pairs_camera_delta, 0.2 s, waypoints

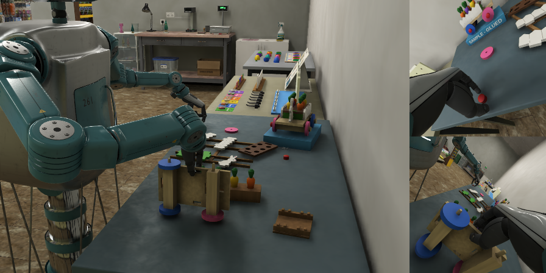R -29 90 1070, 2 86 51, 21 -50 84, 5, tips 17 41 122, 23 62 126, 6 59 125. L -37 -66 1867, 0 95 31, -99 4 -11, 18, tips 15 -24 125, 16 -70 125, 6 -44 75. Base. Camera 1403, 0 -95 -32

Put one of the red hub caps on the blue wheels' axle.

R: position x=+0 y=+1 z=+0 grip=-5 thumb thumb_x=+0 thumb_y=+7 thumb_z=-2 index index_x=-1 index_y=-5 index_z=-1 middle middle_x=+0 middle_y=-3 middle_z=-1 | L: position x=+0 y=+4 z=+1 rotation rx=+0.1 ry=+0.0 rz=+0.0 grip=-1 thumb thumb_x=+0 thumb_y=+0 thumb_z=+0 index index_x=+0 index_y=+0 index_z=+0 middle middle_x=+0 middle_y=+0 middle_z=+0 | base forward=+0 left=+0 turn_left=+0.0
